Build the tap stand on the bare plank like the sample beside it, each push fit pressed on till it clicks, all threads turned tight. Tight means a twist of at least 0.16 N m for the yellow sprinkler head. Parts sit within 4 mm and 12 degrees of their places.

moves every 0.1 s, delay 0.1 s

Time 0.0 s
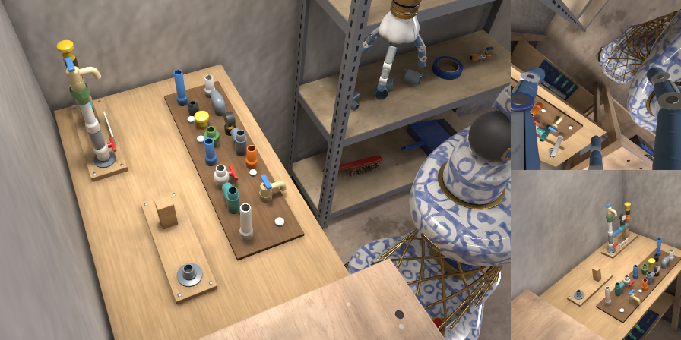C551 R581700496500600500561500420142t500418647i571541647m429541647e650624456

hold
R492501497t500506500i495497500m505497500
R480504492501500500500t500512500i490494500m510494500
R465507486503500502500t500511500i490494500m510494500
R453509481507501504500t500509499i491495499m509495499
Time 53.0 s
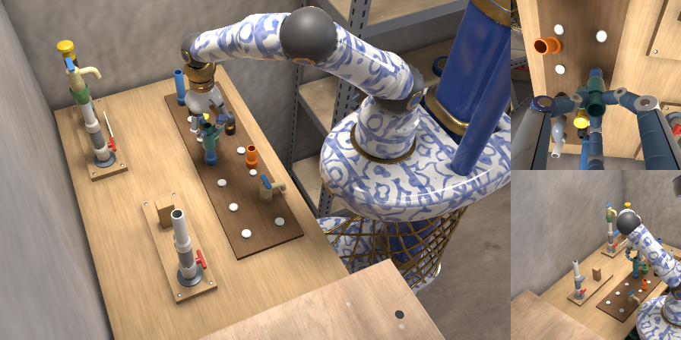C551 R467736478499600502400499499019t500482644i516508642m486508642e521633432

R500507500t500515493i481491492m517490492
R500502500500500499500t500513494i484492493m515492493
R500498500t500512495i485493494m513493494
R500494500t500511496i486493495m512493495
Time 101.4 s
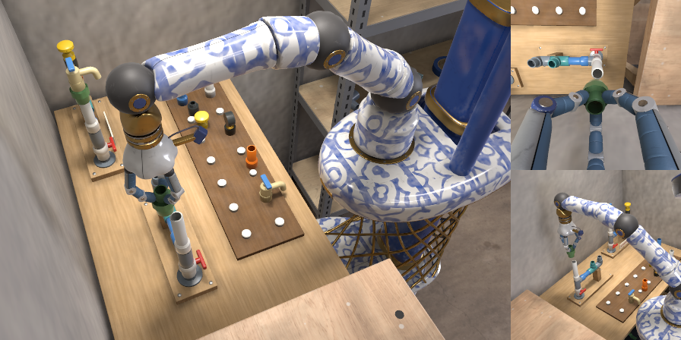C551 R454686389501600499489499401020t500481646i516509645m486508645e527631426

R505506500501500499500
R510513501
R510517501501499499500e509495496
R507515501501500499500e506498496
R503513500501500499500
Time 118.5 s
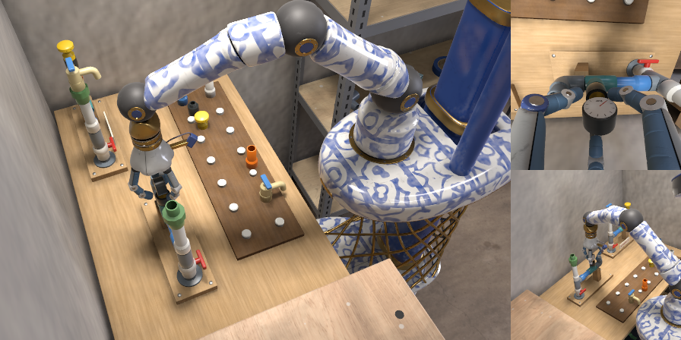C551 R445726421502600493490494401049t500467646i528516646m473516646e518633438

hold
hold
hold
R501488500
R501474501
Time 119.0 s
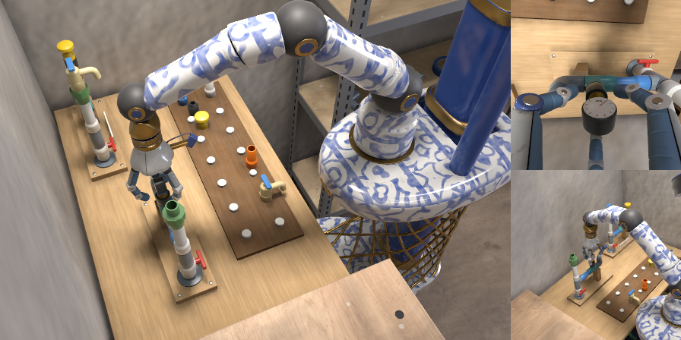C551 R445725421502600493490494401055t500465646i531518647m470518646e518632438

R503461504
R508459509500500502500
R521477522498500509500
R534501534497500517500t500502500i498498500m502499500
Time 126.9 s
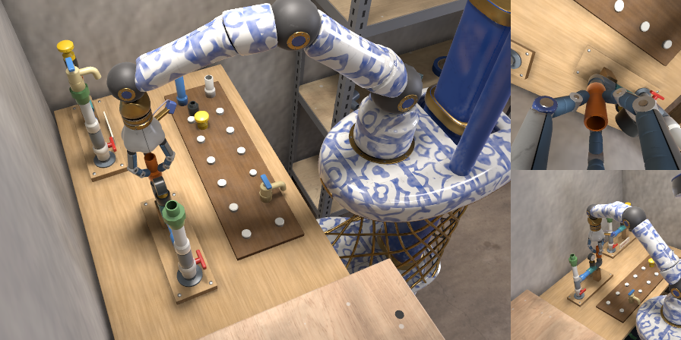C551 R439723434501600502540501408021t500482646i516509646m484509645e515634443

R500509500
R500503500
Ri488492494m507493496
Ri489492494m506494496
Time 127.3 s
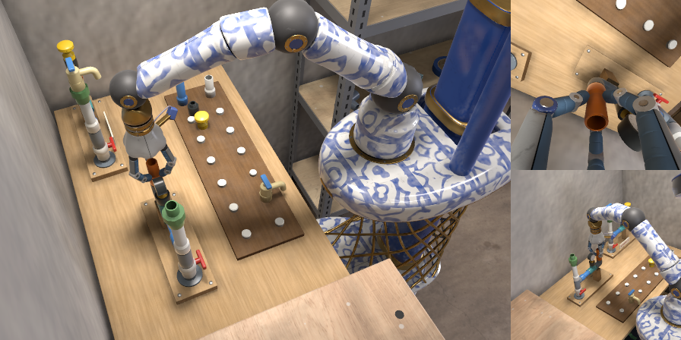C551 R439726434501600502540501408021t500482646i517509646m485509645e514635443

R500501501t500513494i485490492m510491494
R500504501t500520490i477485485m519487488
R501506501t500519490m518487488
R501508500t500521488i475484482m521486486
R500511500t500522488i474483482m522485485
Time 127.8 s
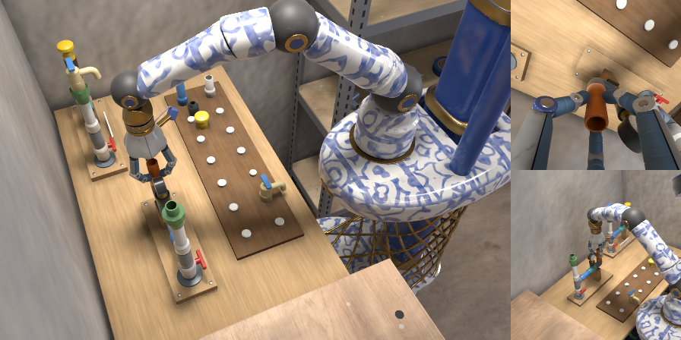C551 R440726434501600501540501408020t500482646i516509645m485508645e514635443

R500513500t500521488i473485482m524486483
R500514501
R500514501501500499500
hold
hold
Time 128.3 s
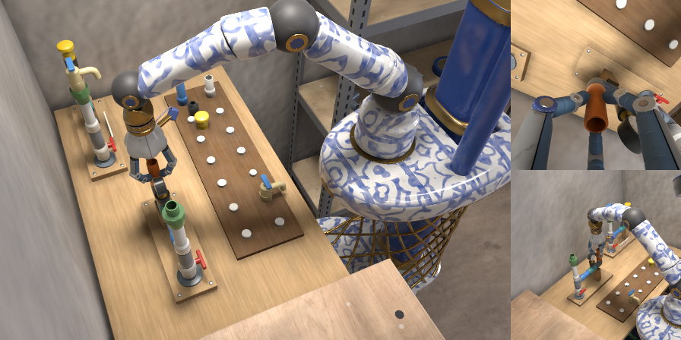C551 R440726434501600501540501408020t500482645i516509645m484508644e514635443

R500510500t500518491i477487487m521489488
R500505500t500516493i480489489m518490490
R500501500t500514494i482490491m516491492
R500498500t500512495i484491492m514492493
R500495500i485491492m513492493
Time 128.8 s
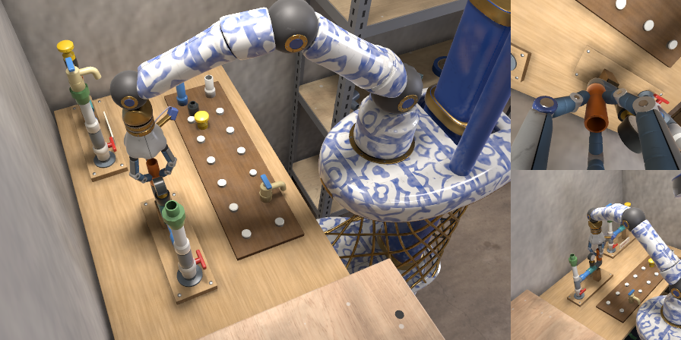C551 R440726434501600502540501408020t500482646i516510646m485509645e515635443

R500494500t500509496i488492494m510494495
R500495501t500508497i490493495m508495496
Rt500508496i489492494m509494495
Rt500509496i487491493m511493495
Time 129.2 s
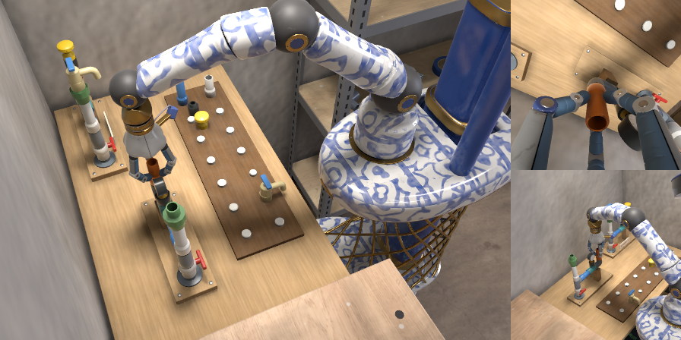C551 R440725434502600502540501408021t500483646i516510646m484510645e515634443

Rm511492494
hold
R499500501
R499503501t500507497i490493495m508494496
Rt500502499i497498499m503498499
R500501501t500499500i500501500m499500500
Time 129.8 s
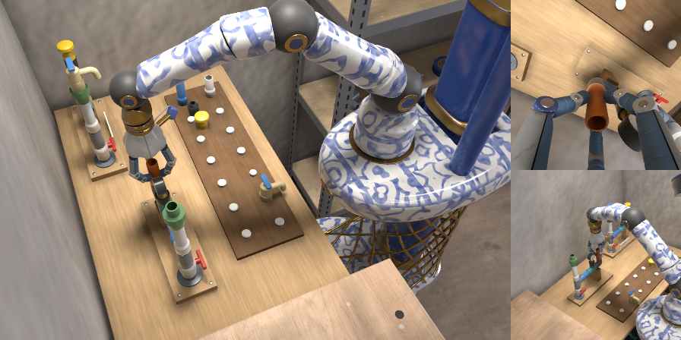C551 R439726434501600502540501408021t500482646i516510646m484510645e514635443

Rt500499500i501501500m499501500
Rt500499500i501501500m498501500
Rt500498500i502501500m498501500
Rt500494500i505503500m495503500
Rt500491500i508504500m492504501
Rt500492500
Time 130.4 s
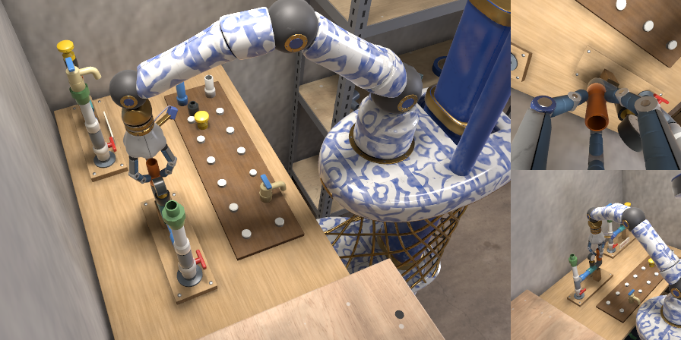C551 R439726434501600502540501408031t500477646i520513647m480512646e515635443

hold
hold
Ri501500500
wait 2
R500487500e504496497
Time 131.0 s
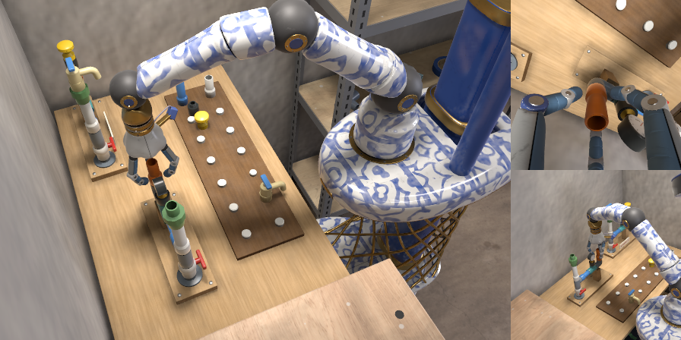C551 R440725434501600502540501408043t500470646i526515647m475515646e514635443

R500473500e508492498
R501458500500500501500
R501453505499500503500
R504465525499501510500
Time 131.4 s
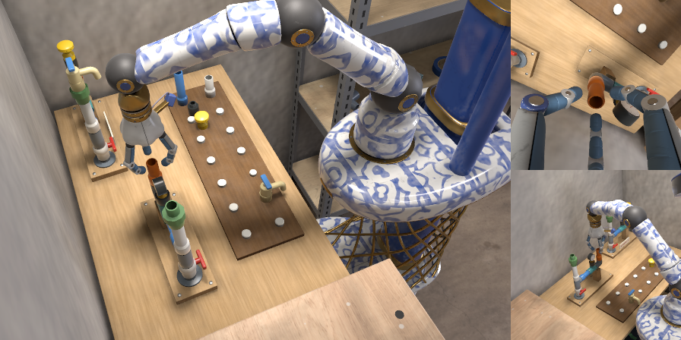C551 R440711435499600502540502408044t500470646i526515647m474515646e519630443

R507483547498502517500t500502500i498498500m502499500
R510496558499503523500i497498499m503498499
R510500559500504527500t500506498i492495497m508495497
R511501557502504529500t500501500i499499500m501499500
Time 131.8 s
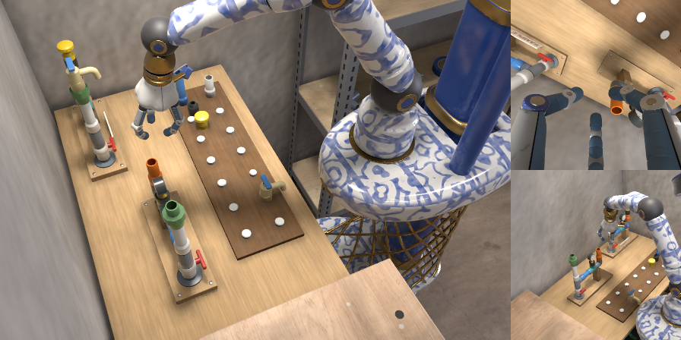C551 R442707459464593501533513406034t500474645i521512645m479512645e536615454

R510500556504504528500t500504499i495497499m505497499
R510500558506505522500t500498502i502502502m497502502
R509501560507506515500t500499501i502501501
R508501562507507508500
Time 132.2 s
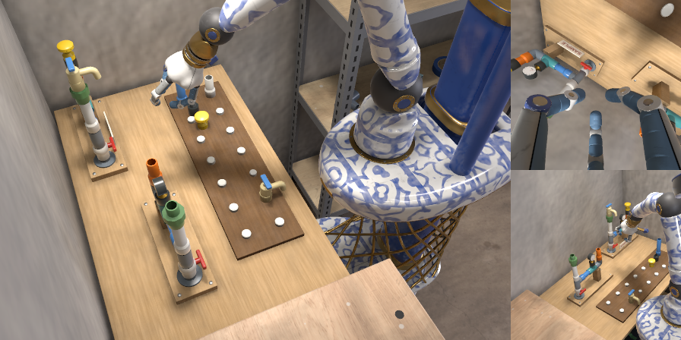C551 R445706481441580509522527406035t500474647i522513646m478513646e548609462

R507501562506507502500
R507501563505507499500
R507502563504506496500
R506508560501506489500
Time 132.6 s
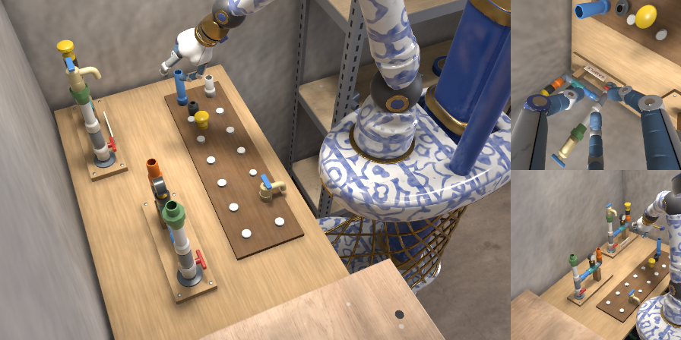C551 R448707507442579521513534407037t500473647i523513646m477513647e546610469

R505518554497505483500e467517515
R502533541493505478500
R500545526489504476500
R499553514487504474500
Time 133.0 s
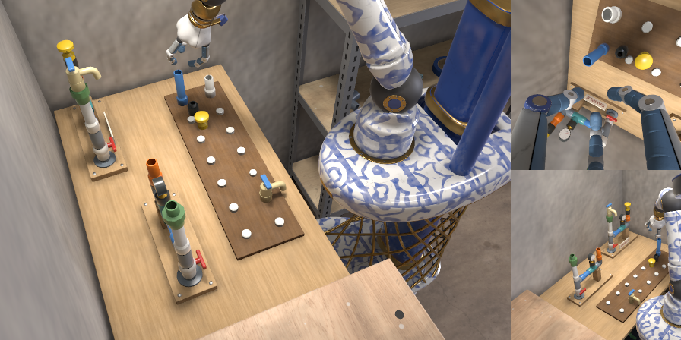C551 R451722526474596513515518403038t500473647i523513647m477513647e529620477

R498557506487503476500
R499556501490503481500
R499552500493502487500
R500542500496501493500
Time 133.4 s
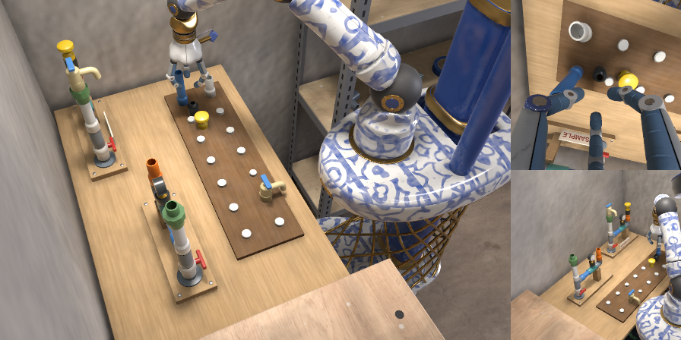C551 R451745526499600500514500401038t500473647i523513647m477513647e511640485

R500532500
R500517500
R500506500
hold
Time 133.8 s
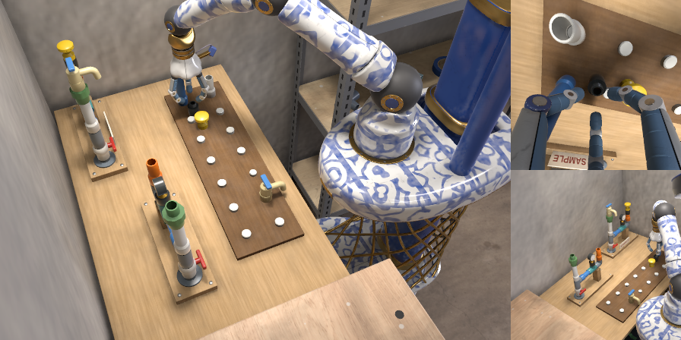C551 R451752526500600500514500401038t500473647i523513647m477513647e508646487

hold
R501507500
R502515499
R502518499
R501515500
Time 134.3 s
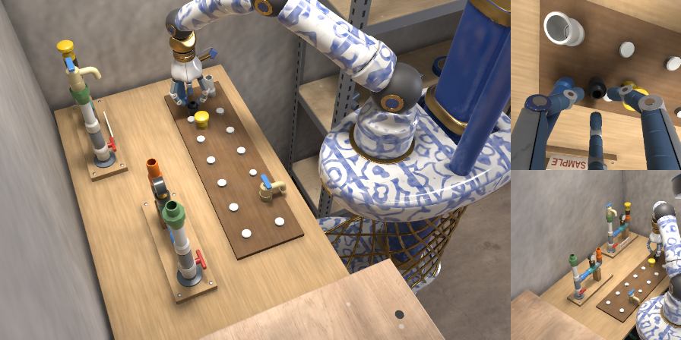C551 R451756526500600500514500401038t500473647i523513647m477513647e507648488

R501509500
R500504500
hold
Rt500503500i498499500m503498500
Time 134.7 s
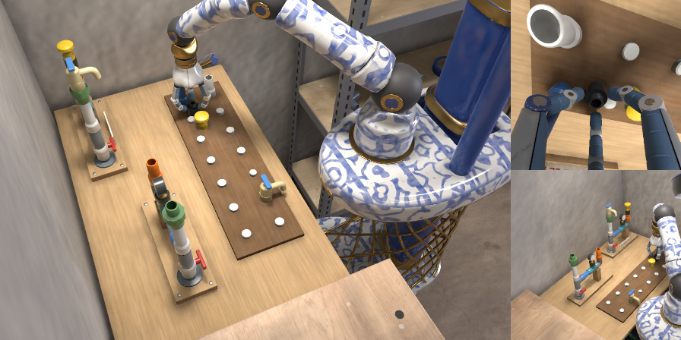C551 R451759526500600500514500401038t500473647i523513647m477513647e506649489

Rt500509500i493496500m508496500
Rt500507500i494497500m506497500
Rt500504499i494497498m506496498
Rt500505498i492496497m507495497
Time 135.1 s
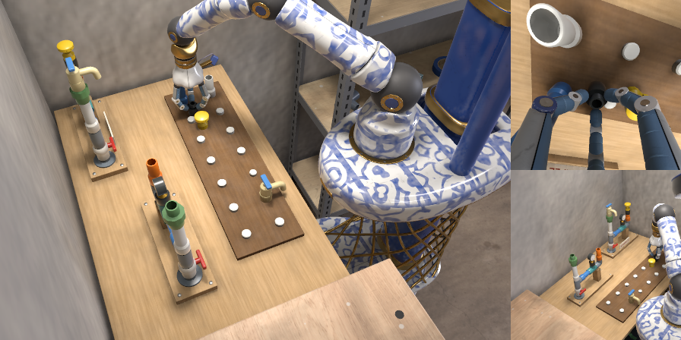C551 R451759526500600500514500401023t500481646i517510646m484509646e506649489

Rt500506498i492496497m507496497
Rt500506498i493496497m506497497
Rt500505498i493496497m507496497
Rt500505498i492495496m508495496
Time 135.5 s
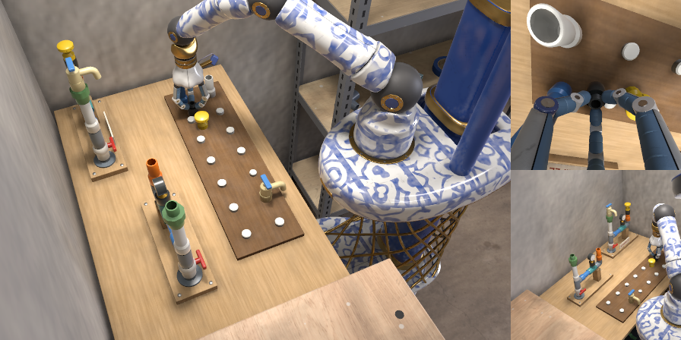C551 R451759526500600500514500401019t500483645i516509646m485509646e506649489

Rt500506497i490495495m509495495
Rt500507497i489494495m510494495
R500498500
R500487500t500507497i489494494m511494494
R500474497i488494494
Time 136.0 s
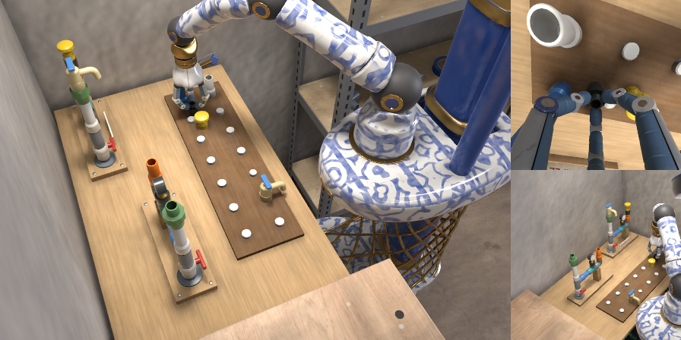C551 R451757526500600500514500401018t500484645i516508646m485509646e507648488

R499464485502498504500t500507497m511493494e514470481
R497460471505496510500m512493493
R496464459508493518500t500508496i487493493
R497470454511491525500
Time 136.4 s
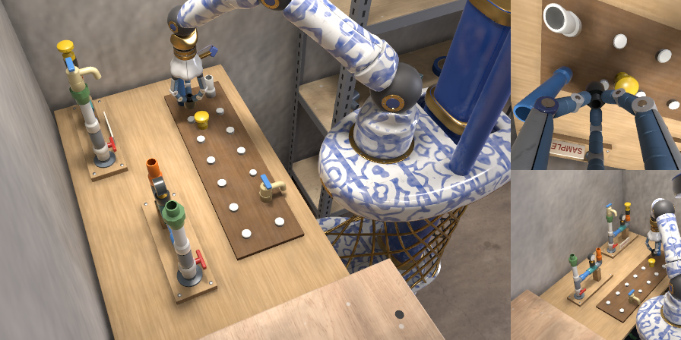C551 R450742515485599506519509402018t500484645i516508646m485509646e516632479

R497474452511489529500m513492493
R497475451511487529500t500509496i485492492m514491492
R496474450509486524500
R495472448507485518500
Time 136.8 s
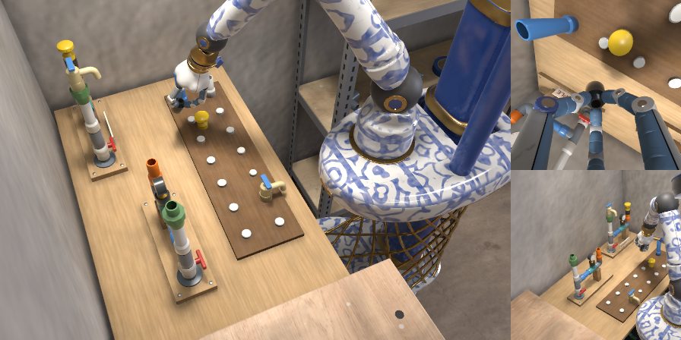C551 R448732498450586514526530408018t500484645i516508646m485509646e533617472

R493471446504485510500
R493471445502485503500
R492470444502484496500
R491470446501484491500
